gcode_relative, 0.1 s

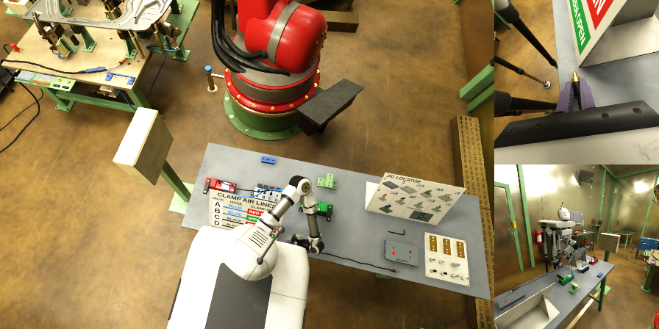R 317 -168 16, 0 72 -70, 100 0 0, 13. Base. Camera 104 -23 1615, 38 10 -92, 21 -98 -2

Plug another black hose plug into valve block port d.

G91 G1 X0.2 Y0.2 Z3.8 A0.0 B0.0 C0.0 S0.4
